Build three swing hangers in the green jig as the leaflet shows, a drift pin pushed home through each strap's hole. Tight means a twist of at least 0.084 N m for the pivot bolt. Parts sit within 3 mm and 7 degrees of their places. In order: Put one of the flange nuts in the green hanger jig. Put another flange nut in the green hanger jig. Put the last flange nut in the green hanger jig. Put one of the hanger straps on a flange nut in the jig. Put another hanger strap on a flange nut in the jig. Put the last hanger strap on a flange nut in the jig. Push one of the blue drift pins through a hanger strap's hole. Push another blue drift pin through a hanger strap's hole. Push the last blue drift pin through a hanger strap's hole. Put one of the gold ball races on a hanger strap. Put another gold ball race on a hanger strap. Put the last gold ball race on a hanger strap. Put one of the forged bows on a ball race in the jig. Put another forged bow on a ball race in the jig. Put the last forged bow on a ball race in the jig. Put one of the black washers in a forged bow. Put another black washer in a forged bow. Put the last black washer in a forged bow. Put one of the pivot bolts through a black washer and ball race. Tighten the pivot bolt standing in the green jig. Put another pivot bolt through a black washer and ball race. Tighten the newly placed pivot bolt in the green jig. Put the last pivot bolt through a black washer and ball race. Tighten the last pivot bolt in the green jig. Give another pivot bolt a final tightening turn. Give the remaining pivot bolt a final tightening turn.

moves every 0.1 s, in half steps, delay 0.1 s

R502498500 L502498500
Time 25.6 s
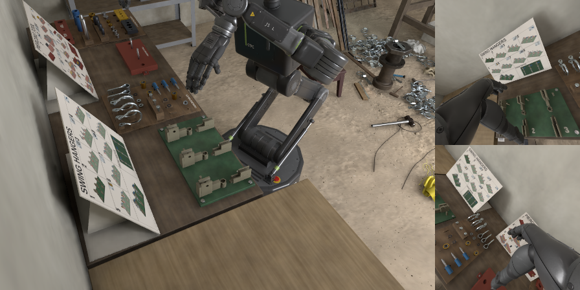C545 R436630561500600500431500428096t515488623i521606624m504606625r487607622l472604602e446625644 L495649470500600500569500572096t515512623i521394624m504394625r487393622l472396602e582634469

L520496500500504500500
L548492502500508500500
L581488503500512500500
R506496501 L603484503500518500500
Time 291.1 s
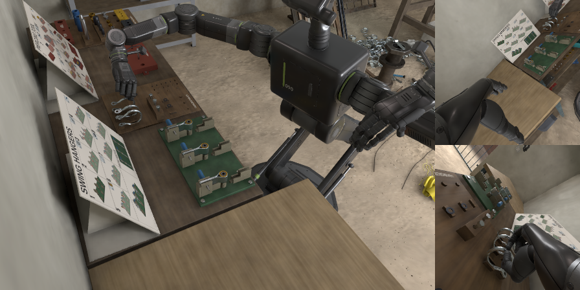C545 R424701508487591461557475422000t518537606i519553608m506543565r490541557l479540552e476660588 L597637398500600500598500521096t515512623i521394624m504394625r487393622l472396602e665652399

R508446499
R522436496498500500500
R545426488496500498500m500501499r500502499l500501499
R571426482494500497500
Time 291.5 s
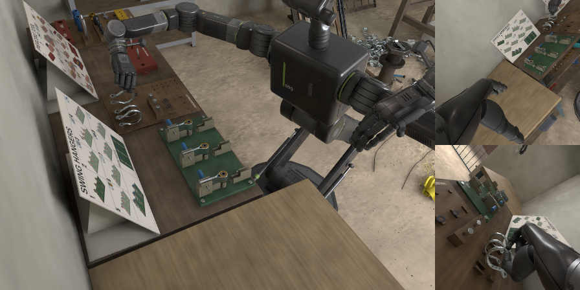C545 R425691508487591461557474422000t518537606i519553608m506544563r490541557l478541551e476658589 L597637398500600500598500521096t515512623i521394624m504394625r487393622l472396602e665651399

R588436478492500495500
R600452475492500495500
R608466473492498495500
R612478470492498495500
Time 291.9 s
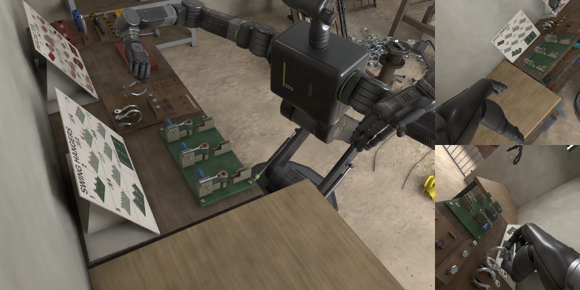C545 R442678503489589456556469423000t518537606i519553608m506545562r490543556l478542551e481657597 L597637398500600500598500521096t515512623i521394624m504394625r487393622l472396602e665651399

R614488470492500495500
R612496470492500495500
R612506472491498493500
R612514472491498493500
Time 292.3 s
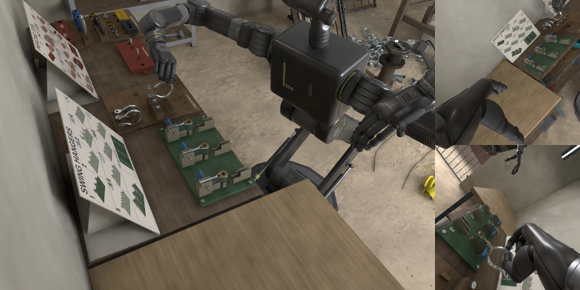C545 R465675497491587452555464425000t517537606i519553608m506545562r490543556l478542551e486659604 L597637398500600500598500521096t515512623i521394624m504394625r487393622l472396602e665651399

R608524473492500495500
R604534473494500495500
R596544474494498495500
R576546479494498497500
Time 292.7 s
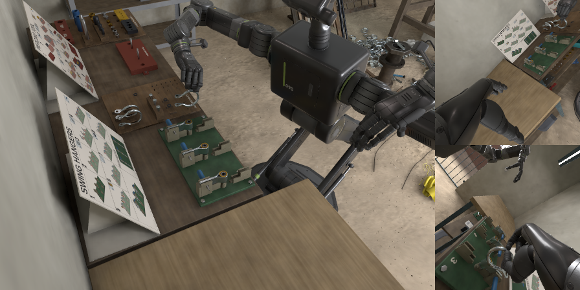C545 R487680491495585447554458427000t517537606i519553608m506545562r490543556l478542551e489661607 L597637398500600500598500521096t515512623i521394624m504394625r487393622l472396602e665651399

R553540487
R530526493498500498500
R514512497
hold
